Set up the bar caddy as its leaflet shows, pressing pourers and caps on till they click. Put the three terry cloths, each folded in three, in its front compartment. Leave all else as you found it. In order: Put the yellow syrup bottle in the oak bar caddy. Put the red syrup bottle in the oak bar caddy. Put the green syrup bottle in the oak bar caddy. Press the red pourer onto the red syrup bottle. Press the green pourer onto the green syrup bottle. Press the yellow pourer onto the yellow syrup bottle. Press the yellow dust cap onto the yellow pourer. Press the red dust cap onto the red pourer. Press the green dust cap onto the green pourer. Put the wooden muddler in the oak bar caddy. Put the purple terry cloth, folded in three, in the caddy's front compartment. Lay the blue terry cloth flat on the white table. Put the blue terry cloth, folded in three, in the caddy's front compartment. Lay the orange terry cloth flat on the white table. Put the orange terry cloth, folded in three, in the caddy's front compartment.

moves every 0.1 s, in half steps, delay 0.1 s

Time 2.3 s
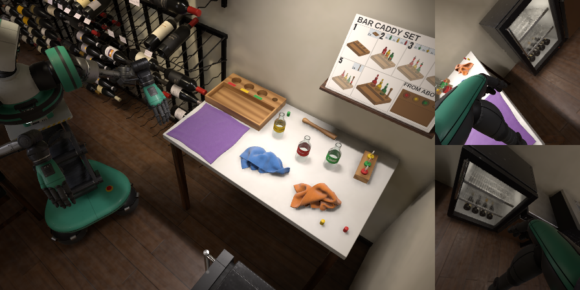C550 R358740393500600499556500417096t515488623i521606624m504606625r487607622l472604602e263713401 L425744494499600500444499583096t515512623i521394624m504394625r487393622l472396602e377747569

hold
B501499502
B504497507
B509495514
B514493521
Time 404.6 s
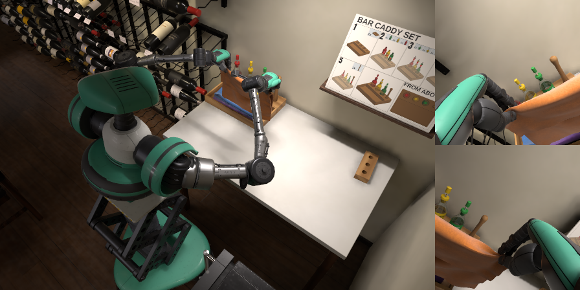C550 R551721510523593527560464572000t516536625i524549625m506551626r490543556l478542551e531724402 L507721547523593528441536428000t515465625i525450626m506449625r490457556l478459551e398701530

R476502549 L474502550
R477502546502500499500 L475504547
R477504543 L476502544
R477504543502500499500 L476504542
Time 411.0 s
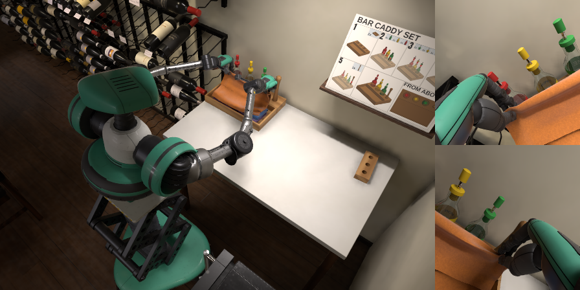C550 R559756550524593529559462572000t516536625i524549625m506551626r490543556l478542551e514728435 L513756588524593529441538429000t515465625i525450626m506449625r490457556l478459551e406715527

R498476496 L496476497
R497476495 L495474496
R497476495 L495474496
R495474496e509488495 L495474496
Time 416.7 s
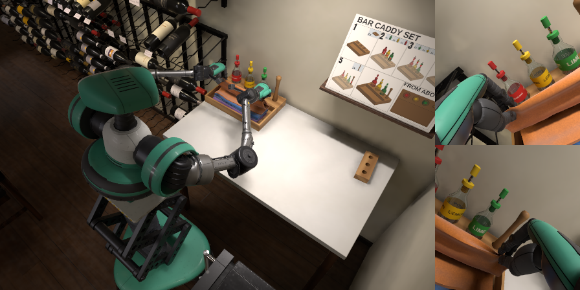C550 R551761541527590533558457569000t516536625i524549625m506551626r490543556l478542551e519737423 L504761577527591532442542430000t515465625i525450626m506449625r490457556l478459551e392719531

R489524488502500499500 L488522486
R489522488504500498500 L489522488502500499500
R492522488 L491522491502500499500
R494522492502500499500 L492524493502500499500
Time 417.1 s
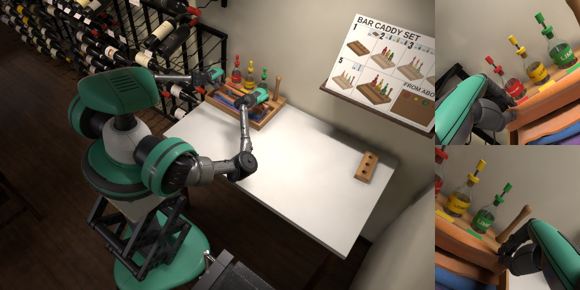C550 R549766538529589535557455569000t516536625i524549625m506551626r490543556l478542551e518741419 L501766574528590534443544431000t515465625i525450626m506449625r490457556l478459551e388723531

R495522494502500499500 L495520494502500499500
R496520493501500497500 L495520494501500497500
R497518495501500497500 L495518496503500496500
R498514496 L496514497
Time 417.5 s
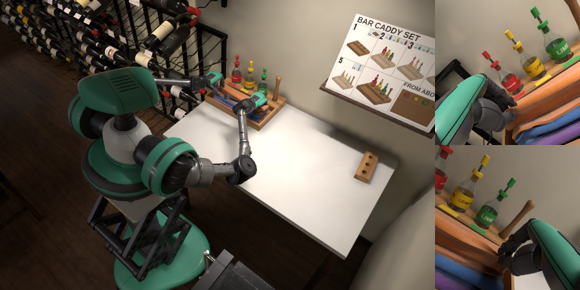C550 R548770537530589536557454568000t516536625i524549625m506551626r490543556l478542551e518743418 L500770573529589535443545431000t515465625i525450626m506449625r490457556l478459551e387725530

R499510498502500499500 L499508498
hold
hold
hold
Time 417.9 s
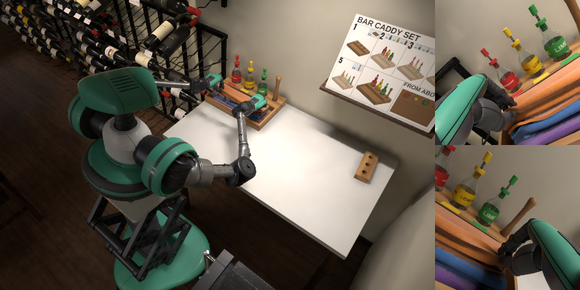C550 R547773536530588536556453568000t516536625i524549625m506551626r490543556l478542551e517744417 L500772572530588536444547432000t515465625i525450626m506449625r490457556l478459551e387727530

R499500498t504538481i494482491m498482488r500499501 L497500499t505462481i493519491m499517490
R498500496t502521491i498498498m499494494r500499502l501499503 L496500497t503479491i498504498m500504495r500502504l500501501
R498500496t500500498i500510500m500509498r500499505l501498507 Lt501499498i499491500m501490499r500503508l501502506
Rt500491500i500514500m500513499r500498506l500499505 L499500498t500507500i499486501m501486500r500502506l501502505
R499498498t499489501i499513499m500513500r500499504l500499503 L499500498t500509500i499485499m500487501
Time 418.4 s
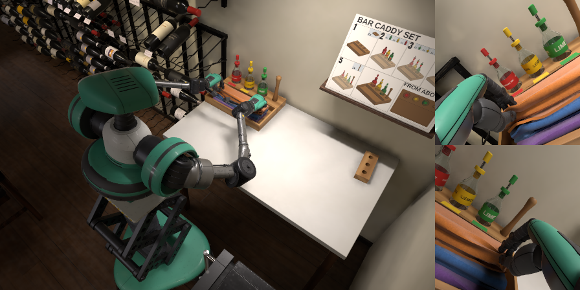C550 R547773536530588536556453568002t516538624i524555626m506555625r490542558l479540554e517744417 L500772572530588536444547432003t515464624i525446626m506446624r490459560l478460553e387727530

Rt499490501l500500502 L499498498t500509501i499491499r500500502l500500502
R497496499t500497500i500503500m500502500r500500502 L499496498t500503500i500497499m500498500r500500502
R496492497i500499500m500499500l500500502 L499492498i500501500m500501500r500500502l500500502e499490503
R495484496t500501500r500500502 L495482496r500500502
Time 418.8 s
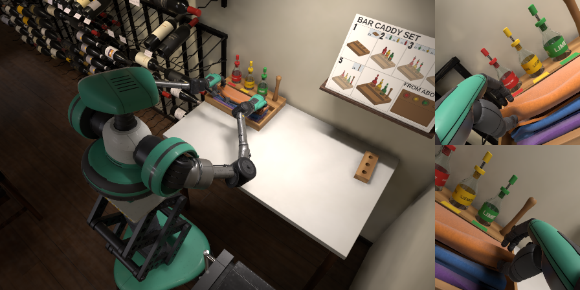C550 R547772536530588536556453568025t515527624i523567625m506567625r490541563l479540558e517744416 L500772572530588536444547432024t515473624i523433625m506433625r490460564l478461557e387727530

R495474494r500500502 L495474494l500500502
R492468493 L491470491l501500501
R491466491r500499501e512486492 L492466488
R491470487 L491468487
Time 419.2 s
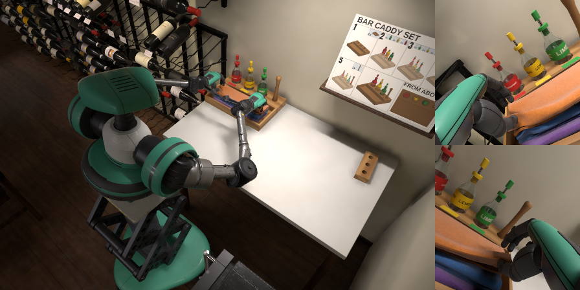C550 R546768535530588537556452568023t515528624i523566625m506566625r490541565l478540559e518743415 L498768571530588536444547432023t515472624i524435625m507434625r490460566l478461559e385724531

R493474481 L490472485
R492476475 L490476480
R492474472 L490474476
R494476467 L489476474
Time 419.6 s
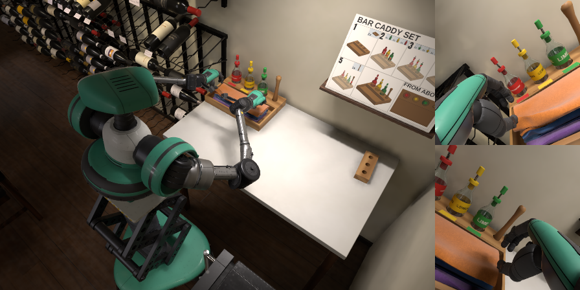C550 R544762531530588537556452568023t515528624i523566625m506566625r490540566l478540559e521742412 L496762567530588536444547432023t515472624i524435625m507435625r490460566l479461559e382722532

R496478462 L490476472
R498480456 L490480467e491488505
R498482454 L489482465
R501486450 L489486465
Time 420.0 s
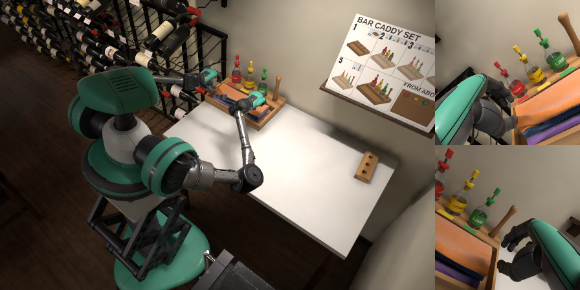C550 R543757523531588537556452568023t515528624i523566625m506566625r490540566l478540559e523741405 L494757561530588536444547432023t515472624i524435625m507435625r490460566l479461559e380720532

R500486448 L491486464
R500490448e512484449 L492490463
R504494451 L493494465
R504496455 L492496468
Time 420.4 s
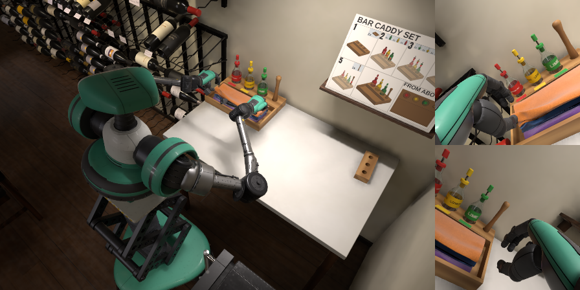C550 R543754512531588537556452568023t515528624i523566625m506566625r490540566l478540559e526739395 L492754554530588536444547432023t515472624i524435625m507435625r490460566l479461559e378720532

R502498461 L492498472
R501498477 L496498484
hold
R500500500
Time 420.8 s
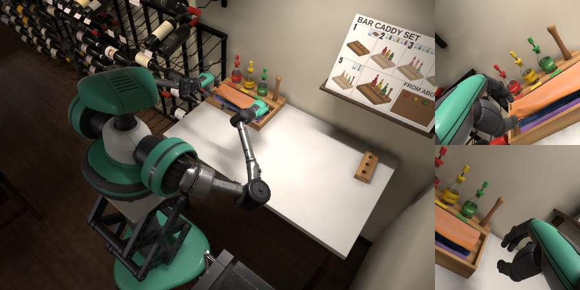C550 R544754504530588537556452568023t515528624i523566625m506566625r490540566l478540559e527737387 L491753548530588536444547432023t515472624i524435625m507435625r490460566l479461559e378720532

hold
L499500503t500503500i500497500m500497500
L502500512497500504500t500509500i500491500m500491500
L506500524492500506500t500514500i500486500m500486500
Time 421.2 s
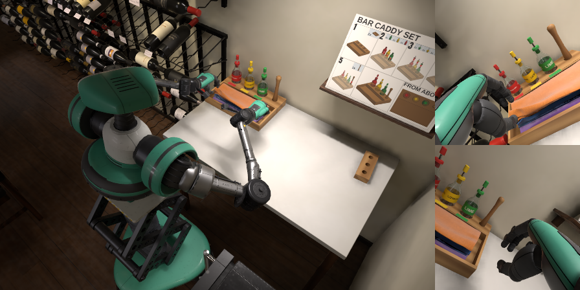C550 R544754504530588536556453568023t515528624i523566625m506566625r490540566l478540559e527737387 L491754549530588536444547432024t515473624i524434625m507434625r490460566l479461559e378720532

R500500500 L509500534488500508500t500517500i500483500m500483500
L510502540488500511500t500516500i500485500m500485500
L510502542488500511500m500490500e517482502
L510506542486502512500t500505500
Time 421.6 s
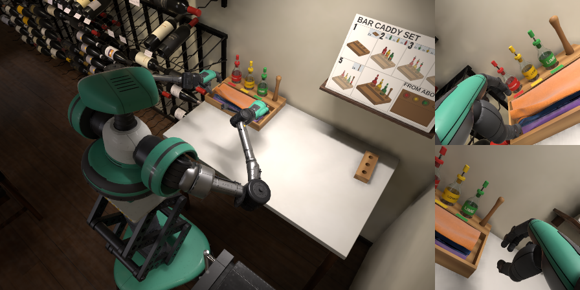C550 R544754504530588536556453568023t515528624i523566625m506566625r490540566l478540559e527737387 L492754555524592529441538429060t515491624i524415626m507415625r490460566l479461559e380718533

L510508542486500512500
L510512540486500512500
L510518540485500510500
L510526537485500510500
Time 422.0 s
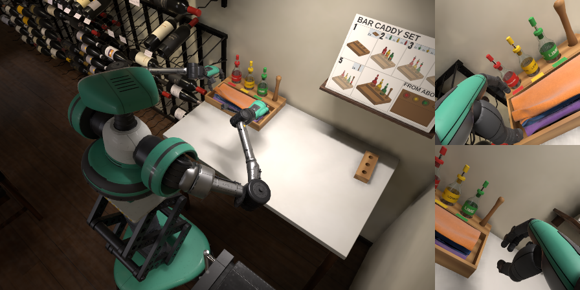C550 R544754504530588536556453568023t515528624i523566625m506566625r490540566l478540559e527737387 L494757564516597519438525425070t515496624i524411625m507411625r490460566l479461559e385716533

L509532534488500511500
L507536526489500510500
L504538516492500506500
L502536508
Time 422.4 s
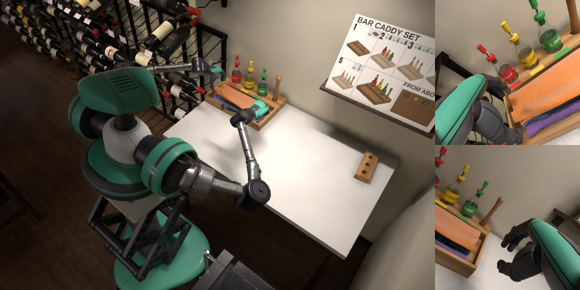C550 R544754504530588536556453568023t515528624i523566625m506566625r490540566l478540559e527737387 L496763570508599509437512424070t515496624i524411625m507411625r490460566l479461559e392716531

L499532503498500501500
L498528501e502504499
L500516500
L500504500
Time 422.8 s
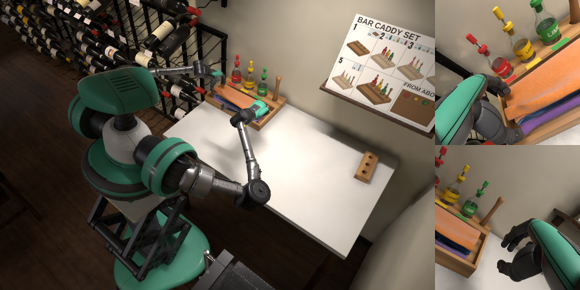C550 R544754504530588536556453568023t515528624i523566625m506566625r490540566l478540559e527737387 L496771572506600507436510424070t515496624i524411625m507411625r490460566l479461559e393718531

hold
hold
L499504498
L496510497
L495512494
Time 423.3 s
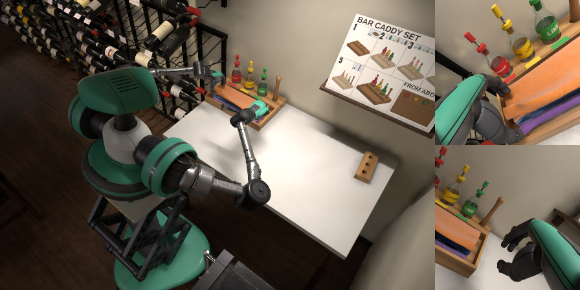C550 R544754504530588536556453568023t515528624i523566625m506566625r490540566l478540559e527737387 L496772571507600507436510423070t515496624i524411625m507411625r490460566l479461559e393719531

L494510492
L493506490
L490504489
L489502488
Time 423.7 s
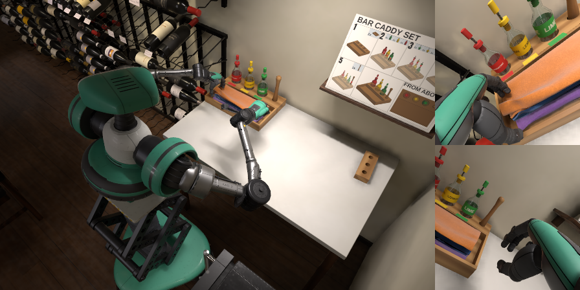C550 R544754504530588536556453568023t515528624i523566625m506566625r490540566l478540559e527737387 L495774570507600507436510423070t515496624i524411625m507411625r490460566l479461559e392720531

L486502487
L487500484
L486498482
L486498482
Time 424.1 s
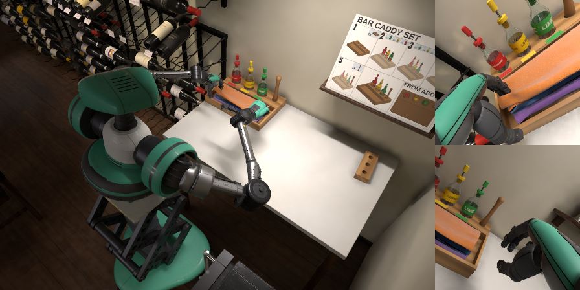C550 R544754504530588536556453568023t515528624i523566625m506566625r490540566l478540559e527737387 L492774567507600507436510423070t515496624i524411625m507411625r490460566l479461559e389720531

L485498483
L485498483
L486496482
L487494484
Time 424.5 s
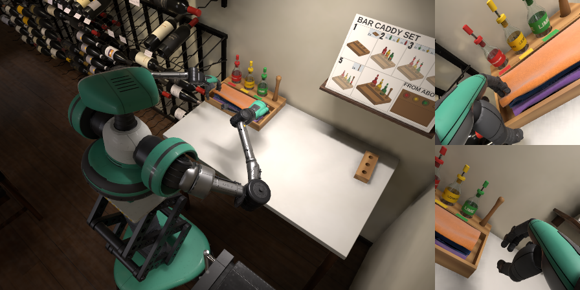C550 R544754504530588536556453568023t515528624i523566625m506566625r490540566l478540559e527737387 L489774563507600507436510423070t515496624i524411625m507411625r490460566l479461559e385720532

L488492486
L492488488
L496482488
L499478489
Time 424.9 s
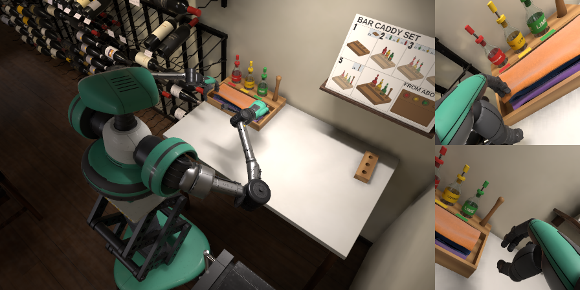C550 R544754504530588536556453568023t515528624i523566625m506566625r490540566l478540559e527737387 L487772560507600507436510423070t515496624i524411625m507411625r490460566l479461559e382720532

L500478491
L498480492e499486503
L498480492
L498482492
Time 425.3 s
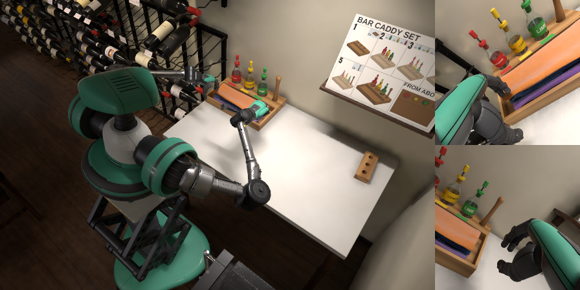C550 R544754504530588536556453568023t515528624i523566625m506566625r490540566l478540559e527737387 L487768558507600507436510423070t515496624i524411625m507411625r490460566l479461559e381718533

L499484494
L499484494
L499484494
L500486496
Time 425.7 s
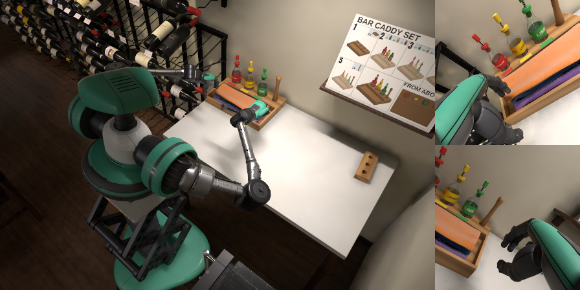C550 R544754504530588536556453568023t515528624i523566625m506566625r490540566l478540559e527737387 L486765557507600507436510423070t515496624i524411625m507411625r490460566l479461559e381717533

L500488496
hold
hold
hold
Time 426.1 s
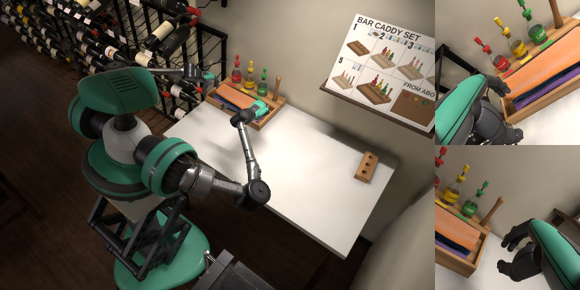C550 R544754504530588536556453568023t515528624i523566625m506566625r490540566l478540559e527737387 L486762556507600507436510423070t515496624i524411625m507411625r490460566l479461559e381716533

R496496493t500494500i500506500m500506500 L499492494502500499500t500505500i500494500m500495500
R494492485498500501500t500489500i500511500m500511500 L497486486504500498500t500511500i500489500m500489500
R492490480t500484500i500516500m500516500 L494480480505500497500t500515499i500485499m500485500
R489488479499500503500t500482500i500517500m500517500 L495480478505500497500i500489499m500488500
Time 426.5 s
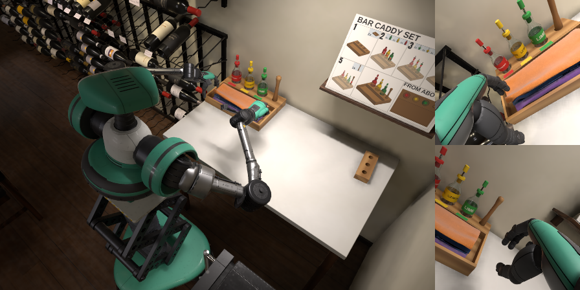C550 R543753502530588536556453568038t515521625i523573625m506574625r490540566l478540559e527736385 L486761554508599509437512424086t515504624i524402626m507403626r490460566l479461559e381716533

R491490478497500504500t500482500i500518500m500518500 L494478476504500495500t500506499
R490488476t500482500i500516500m500517500 L492478472504500495500
R489488474496500502500t500482499i500514500m500517500 L493478470504500495500
R488488472496500502500t500487498i500510499m500513500 L492478468505500497500
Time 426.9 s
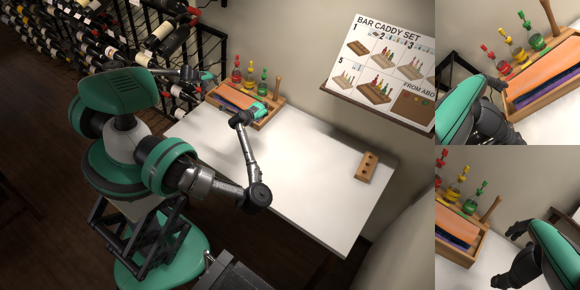C550 R541751497529589535557455569084t515497625i523596626m506596625r490540566l478540559e528734381 L485756549511599512437516424096t515513623i524396625m507394626r490460566l479461559e378715533

R488490472496500502500i500507499 L491478466505500497500
R488490472497500504500i500504499 L491480466504500495500
R490490472497500504500 L491482466504500495500e494490501
R487490471495500503500 L491484464504500495500
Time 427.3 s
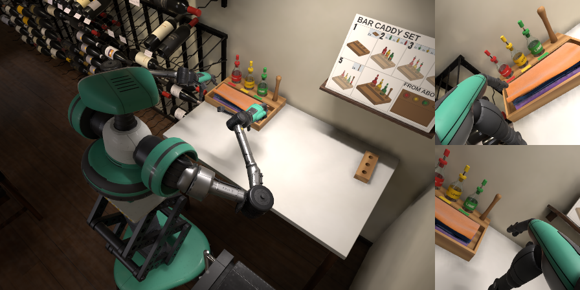C550 R538749492527590533558457569096t515488623i524606624m506606625r490540566l478540559e528732377 L483752542514598516438521425096t515512623i524396625m507394626r490460566l479461559e377715533

R487492471495500503500 L490484463507500496500
R490492472 L488486464505500497500
R491492473497500504500 L488486464504500495500
R489492474496498505500e501474477 L491486464504500495500
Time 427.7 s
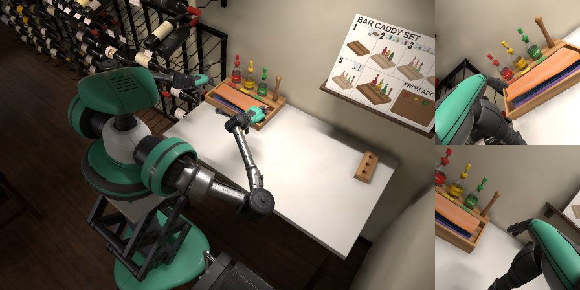C550 R536747485526592531559460570096t515488623i524606624m506606625r490540566l478540559e528728372 L481748535517596520439526426096t515512623i524396625m507394626r490460566l479461559e376713534

R488494477 L491488464505500497500
R490494476496500502500 L489490465505500497500
R491494478 L491492469504500495500
R492496480497500504500 L490494472
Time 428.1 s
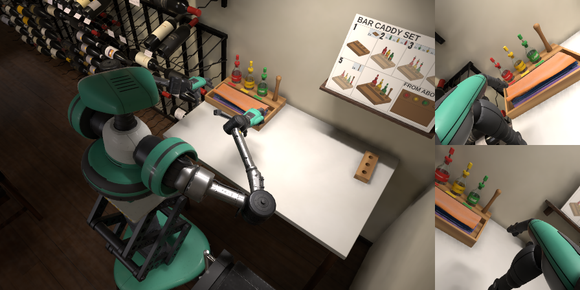C550 R534746480524593528559463572096t515488623i524606624m506606625r490540566l478540559e528724367 L479746528520595524440531427096t515512623i524396625m507394626r490460566l479461559e376714534

R493496483497500504500 L491494473504500498500
R495496487 L492496477504500498500
R496498493498500501500 L495498487
R498500496
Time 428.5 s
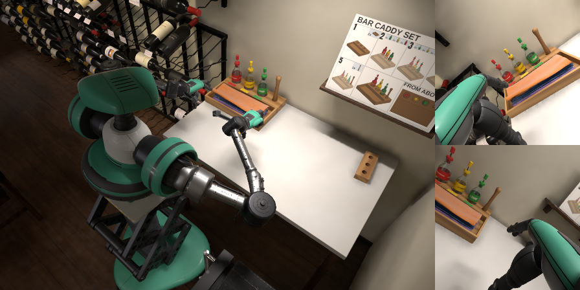C550 R533745477522594527560465572096t515488623i524606624m506606625r490540566l478540559e528721364 L477745522522594526440534427096t515512623i524396625m507394626r490460566l479461559e376714533

hold
hold
hold
hold
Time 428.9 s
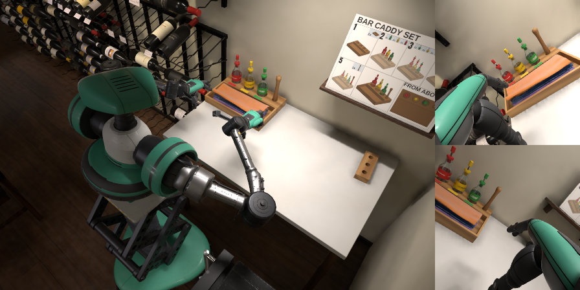C550 R532745477522594527560466572096t515488623i524606624m506606625r490540566l478540559e528720363 L477745522522594526440534427096t515512623i524396625m507394626r490460566l479461559e377714533

hold
hold
hold
hold
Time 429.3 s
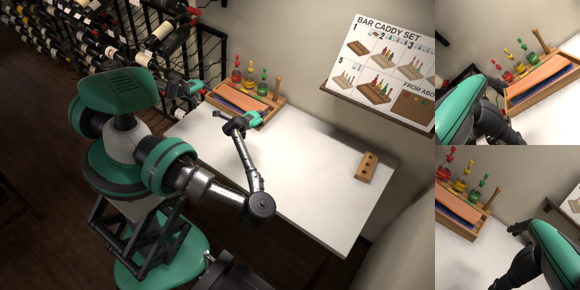C550 R532745477522594527560466572096t515488623i524606624m506606625r490540566l478540559e528720363 L477745522522594526440534427096t515512623i524396625m507394626r490460566l479461559e377714533

done
